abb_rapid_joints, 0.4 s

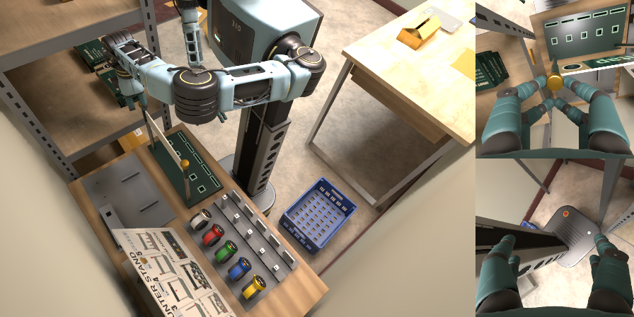R joints -23 52 -62 88 121 -8 6, 63 -168 762, 6 61 -79, 63 -64 -45, 112, tips 19 -66 131, 19 66 131, -19 66 131, -19 -66 131. L joints 98 -2 -103 86 99 -77 -14, 394 -93 1133, 0 0 -100, 17 99 0, 20, tips 19 18 130, 19 -18 131, -19 -6 127, -19 6 127. Torso joints 897. Base. Camera 555 580 1880, -36 -39 -85, -82 57 9
T_ROB_R: MoveAbsJ [-23.2,52.0,-61.5,88.3,121.4,-8.4,5.9], vmax, fine, tool0;
T_ROB_R: g_MoveTo 111.7;
T_ROB_R: Set_thumb [18.6,-66.0,131.1];
T_ROB_R: Set_index [18.6,65.9,131.1];
T_ROB_R: Set_middle [-18.6,65.9,131.1];
T_ROB_R: Set_ring [-18.6,-65.9,131.1];
T_ROB_L: MoveAbsJ [97.8,-1.5,-103.3,85.9,98.9,-77.4,-14.2], vmax, fine, tool0;
T_ROB_L: g_MoveTo 19.8;
T_ROB_L: Set_thumb [18.5,17.8,130.5];
T_ROB_L: Set_index [18.6,-18.2,130.6];
T_ROB_L: Set_middle [-18.6,-6.4,127.3];
T_ROB_L: Set_ring [-18.6,6.2,127.3];
Set_torso [897.4];
Set_base [0.0,0.0,0.0];

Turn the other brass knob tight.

T_ROB_R: MoveAbsJ [-23.3,52.0,-61.4,88.3,121.4,-8.4,5.8], vmax, fine, tool0;
T_ROB_R: Set_thumb [18.6,-65.8,131.2];
T_ROB_R: Set_index [18.6,65.7,131.2];
T_ROB_R: Set_middle [-18.6,65.7,131.2];
T_ROB_R: Set_ring [-18.6,-65.7,131.2];
T_ROB_L: MoveAbsJ [95.4,-3.9,-100.8,85.1,96.6,-79.4,-76.0], vmax, fine, tool0;
T_ROB_L: g_MoveTo 4.6;
T_ROB_L: Set_thumb [18.4,7.1,126.6];
T_ROB_L: Set_index [18.6,-4.2,125.7];
T_ROB_L: Set_middle [-18.6,-1.6,125.2];
T_ROB_L: Set_ring [-18.6,2.2,125.3];
